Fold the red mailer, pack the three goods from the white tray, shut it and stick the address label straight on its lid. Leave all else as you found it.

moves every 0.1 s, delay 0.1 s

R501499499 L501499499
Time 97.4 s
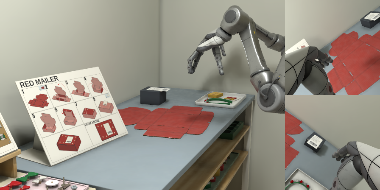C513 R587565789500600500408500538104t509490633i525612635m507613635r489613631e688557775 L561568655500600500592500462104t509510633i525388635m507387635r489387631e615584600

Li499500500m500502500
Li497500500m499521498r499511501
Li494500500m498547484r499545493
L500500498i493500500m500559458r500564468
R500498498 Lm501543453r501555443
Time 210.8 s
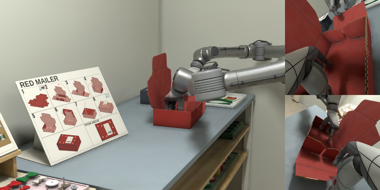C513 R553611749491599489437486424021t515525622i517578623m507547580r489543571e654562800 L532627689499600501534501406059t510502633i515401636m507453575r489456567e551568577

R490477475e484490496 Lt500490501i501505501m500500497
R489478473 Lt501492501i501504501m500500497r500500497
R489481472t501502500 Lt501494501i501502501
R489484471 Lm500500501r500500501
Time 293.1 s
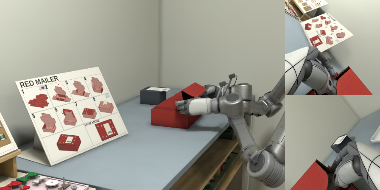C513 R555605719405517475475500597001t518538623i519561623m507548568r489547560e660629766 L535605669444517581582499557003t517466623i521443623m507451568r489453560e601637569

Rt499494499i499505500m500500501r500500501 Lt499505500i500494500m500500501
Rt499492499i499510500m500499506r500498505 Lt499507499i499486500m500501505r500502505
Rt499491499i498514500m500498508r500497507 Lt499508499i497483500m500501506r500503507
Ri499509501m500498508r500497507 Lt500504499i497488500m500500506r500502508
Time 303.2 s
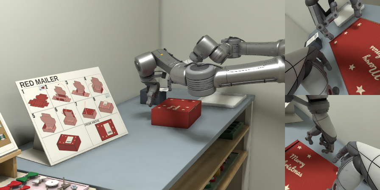C513 R538594715495600502407495536050t511505634i517596635m507547580r489543571e613554777 L506608699494600503471501404023t515477622i517423624m507453580r489456571e549565603

R502480549502500505500 L500459491500498500500i501511500
R501479548502500504500 L500462479500495499500t501497500i501505500e498481481
R501481548502500504500 L502474464500491498500t501497500i501505500e499488463
R501480549502500505500 L504483453500488498500t501495500e501494451
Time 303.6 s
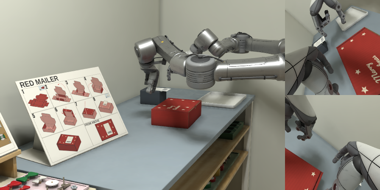C513 R538587733489599504407489535050t511505634i517596635m507547580r489543571e627550788 L506596692494600503478501403016t516473622i518430624m507453580r489456571e548558594

R501481549502500505500 L506490446500486497500t501496500e505497443
R501480549502500504500 L506490445500486497500t501495500e508496445
R501480549502501504500 L506491445500486497500t501495500
R501481546502501505500 L505491446500486497500t500497499i500504498m500500499
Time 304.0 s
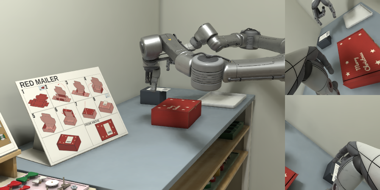C513 R538578756483598507408481535050t511505634i517596635m507547580r489543571e641546796 L509591667497600502500502400008t517467622i519433624m507453580r489456571e552556570

R501488529 L505491446499486496500t500499500i500501500m500500501
R501495511 L505491449499486496500t500499500m500500501
L504494466m500500501
L502498486500497499500
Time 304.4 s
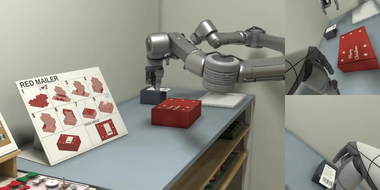C513 R538576761481598507409479535050t511505634i517596635m507547580r489543571e646545797 L511588651500600501515501401007t517466622i519433624m507453581r489456571e559554552

hold
hold
hold
hold
